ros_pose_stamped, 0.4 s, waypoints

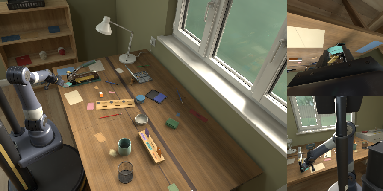R 363 267 810, 56 22 -80, -40 92 -3, 47. Base. Camera -30 -1145 1929, 49 57 -66, 79 -62 5
pose: {position: {x: 0.3632, y: 0.2667, z: 0.8097}, orientation: {x: -0.195, y: 0.928, z: 0.052, w: 0.313}}
gripper: {position: 0.0467}
base: {forward: 0.0000, left: 0.0000, turn_left: 0.000}

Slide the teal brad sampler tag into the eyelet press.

pose: {position: {x: 0.3492, y: 0.3096, z: 0.8110}, orientation: {x: 0.018, y: 0.949, z: -0.018, w: 0.313}}
gripper: {position: 0.0369}
base: {forward: 0.0000, left: 0.0001, turn_left: 0.000}
